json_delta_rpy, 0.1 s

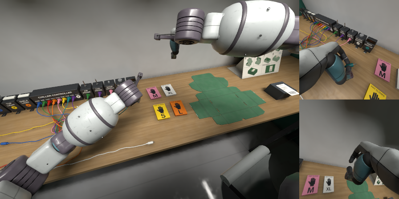R 661 -420 368, 29 -19 -94, 77 -53 35, 6, tips 24 40 133, 26 78 136, 9 54 93. L 649 -168 133, 17 -51 -85, -76 -61 21, 0, tips 25 -43 133, 27 -70 135, 9 -56 78. Base. Head -27 47. Camera 181 -36 654, 61 -31 -73, -45 -89 0

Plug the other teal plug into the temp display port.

{"left": {"position": {"x": 12.6, "y": -5.0, "z": -5.6}, "rotation": {"roll": -0.8, "pitch": 0.4, "yaw": 3.8}}}
